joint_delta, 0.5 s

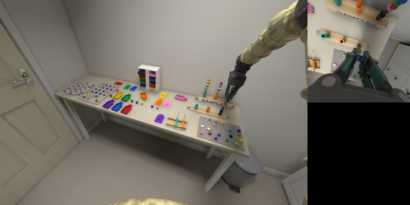R joints 133 7 -12 78 5 -55 -2, 871 -396 994, 0 0 -100, -24 -97 0, 15. Torso joints 595. Camera 136 11 1456, 78 11 -62, 14 -99 0

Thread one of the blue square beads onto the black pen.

R496501501504500508499485
